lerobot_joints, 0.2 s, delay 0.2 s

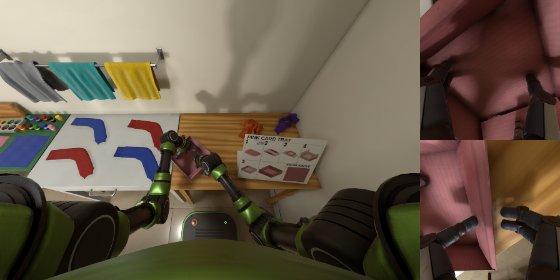R joints -36 -4 101 8 -57 168, 422 45 28, 1 1 -100, -69 -72 -2, 34, tips 0 -27 128, 12 24 130, -12 24 129. L joints 0 8 87 39 -86 101, 527 150 17, 1 1 -100, 17 -98 -1, 126, tips 0 75 146, 12 -74 147, -12 -74 146. Torso joints 657. Base. Head 0 57. Camera 102 1 869, 54 0 -84, 0 -100 0
{"right_j1.pos": -36.2, "right_j2.pos": -3.6, "right_j3.pos": 101.2, "right_j4.pos": 7.7, "right_j5.pos": -57.2, "right_j6.pos": 168.2, "right_grip.pos": 27, "right_thumb_x.pos": 0.0, "right_thumb_y.pos": -26.7, "right_thumb_z.pos": 128.2, "right_index_x.pos": 11.5, "right_index_y.pos": 24.2, "right_index_z.pos": 129.6, "right_middle_x.pos": -11.5, "right_middle_y.pos": 24.1, "right_middle_z.pos": 129.5, "left_j1.pos": -0.4, "left_j2.pos": 7.7, "left_j3.pos": 86.7, "left_j4.pos": 38.9, "left_j5.pos": -86.4, "left_j6.pos": 100.5, "left_grip.pos": 100, "left_thumb_x.pos": 0.0, "left_thumb_y.pos": 75.1, "left_thumb_z.pos": 145.5, "left_index_x.pos": 11.5, "left_index_y.pos": -73.8, "left_index_z.pos": 146.5, "left_middle_x.pos": -11.5, "left_middle_y.pos": -74.0, "left_middle_z.pos": 146.5, "t1.pos": 657.3, "forward.pos": 0.0, "left.pos": 0.0, "turn_left.pos": 0.0, "pan.pos": 0.0, "tilt.pos": 57.4}

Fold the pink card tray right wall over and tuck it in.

{"right_j1.pos": -36.0, "right_j2.pos": -4.6, "right_j3.pos": 102.6, "right_j4.pos": 8.3, "right_j5.pos": -55.9, "right_j6.pos": 167.8, "right_grip.pos": 24, "right_thumb_x.pos": 0.0, "right_thumb_y.pos": -24.5, "right_thumb_z.pos": 127.3, "right_index_x.pos": 11.5, "right_index_y.pos": 23.9, "right_index_z.pos": 129.5, "right_middle_x.pos": -11.5, "right_middle_y.pos": 23.8, "right_middle_z.pos": 129.3, "left_j1.pos": -0.4, "left_j2.pos": 7.7, "left_j3.pos": 86.4, "left_j4.pos": 38.6, "left_j5.pos": -86.3, "left_j6.pos": 100.5, "left_grip.pos": 100, "left_thumb_x.pos": 0.0, "left_thumb_y.pos": 72.6, "left_thumb_z.pos": 147.2, "left_index_x.pos": 11.5, "left_index_y.pos": -73.4, "left_index_z.pos": 146.8, "left_middle_x.pos": -11.5, "left_middle_y.pos": -73.5, "left_middle_z.pos": 146.5, "t1.pos": 657.0, "forward.pos": 0.0, "left.pos": 0.0, "turn_left.pos": 0.0, "pan.pos": 0.0, "tilt.pos": 57.4}
